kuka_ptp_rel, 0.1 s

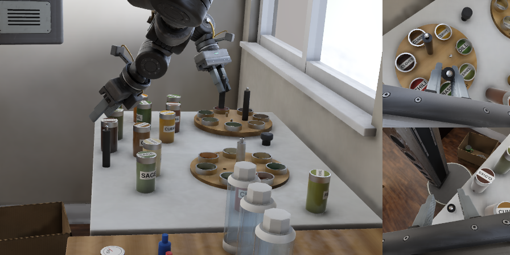R joints 88 60 -124 139 -44 10 -150, 211 -225 133, -44 52 -73, 76 65 0, 44. L joints 92 15 -124 77 -22 9 -86, 647 36 115, 22 -52 -82, -92 -40 1, 17. Torso joints 748. Camera -64 -1497 514, 35 89 -30, 93 -36 5

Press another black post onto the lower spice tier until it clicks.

L: PTP_REL {A1 -0.43, A2 -0.34, A3 -0.13, A4 -1.96, A5 0.15, A6 1.32, A7 -0.61}
L: GRIP(0.0)
